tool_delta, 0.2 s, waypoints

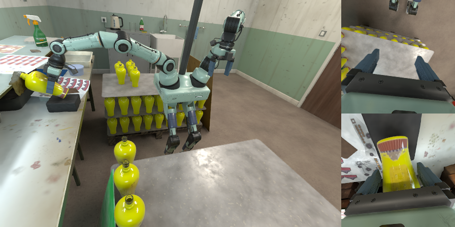R -602 417 808, -34 93 -13, 34 0 -94, 94. L 279 248 818, 0 100 0, 93 0 37, 94. Camera 544, 6 54 84, 99 -11 0

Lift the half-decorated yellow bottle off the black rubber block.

R498500506500500500500 L500500500
